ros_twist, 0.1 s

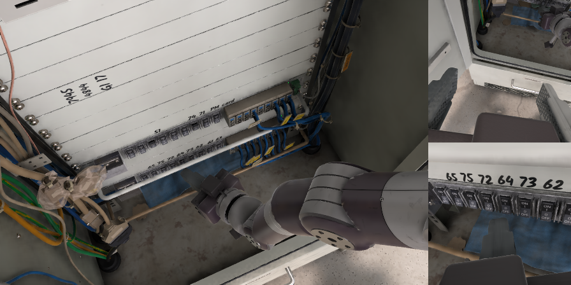R 558 -413 664, 75 -52 -42, -57 -82 -1, 0. L 432 30 934, 45 -61 -66, -82 -57 -4, 94. Camera 426 -113 1522, 9 -41 -91, -99 -12 -5

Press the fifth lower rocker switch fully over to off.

right_twist: {linear: {x: 0.018, y: -0.031, z: -0.002}, angular: {x: 0.00, y: 0.00, z: 0.00}}
right_gripper: {position: 0.000}
left_twist: {linear: {x: 0.000, y: 0.000, z: 0.000}, angular: {x: 0.00, y: 0.00, z: 0.00}}
left_gripper: {position: 0.094}
